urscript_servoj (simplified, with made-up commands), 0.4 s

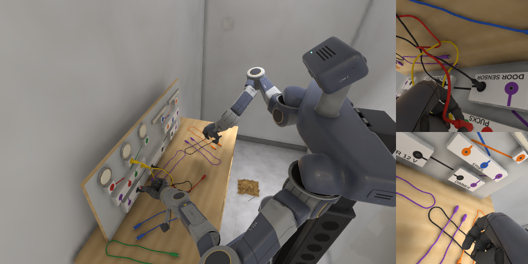R joints 59 95 -110 124 48 -86 103, 408 -281 145, -8 -12 -99, 84 -54 0, 11, tips 17 29 107, 18 66 108, 6 43 75, -10 40 66, -21 39 60. L joints 46 79 -114 92 -11 -13 -37, 631 107 165, 99 -16 3, 9 70 71, 1, tips 18 -35 106, 18 -57 108, 7 -45 63, -10 -43 56, -22 -42 51. Torso joints 636. Base. Camera 302 626 878, 16 -79 -59, -98 -21 2
right: servoj([1.0232, 1.6638, -1.9131, 2.1631, 0.8378, -1.4987, 1.8004])
right: rq_move(226)
right: set_thumb([0.017, 0.029, 0.107])
right: set_index([0.018, 0.066, 0.108])
right: set_middle([0.006, 0.043, 0.075])
right: set_ring([-0.010, 0.040, 0.066])
right: set_little([-0.021, 0.039, 0.060])
left: servoj([0.8053, 1.3738, -1.9935, 1.5977, -0.1842, -0.2195, -0.6388])
left: rq_move(253)
left: set_thumb([0.018, -0.035, 0.106])
left: set_index([0.018, -0.057, 0.108])
left: set_middle([0.007, -0.045, 0.063])
left: set_ring([-0.010, -0.043, 0.056])
left: set_little([-0.022, -0.042, 0.051])
set_torso([0.636])
set_base([0.000, 0.000, 0.0000])

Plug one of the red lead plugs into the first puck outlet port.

right: set_thumb([0.017, 0.028, 0.107])
right: set_middle([0.005, 0.043, 0.074])
right: set_ring([-0.010, 0.039, 0.066])
left: servoj([0.7662, 1.3772, -1.9712, 1.5053, -0.1829, -0.1400, -0.6329])
left: rq_move(255)
left: set_thumb([0.021, -0.055, 0.093])
left: set_index([0.023, -0.035, 0.093])
left: set_ring([-0.010, -0.044, 0.056])
left: set_little([-0.021, -0.041, 0.052])
set_base([0.000, 0.000, -0.0001])
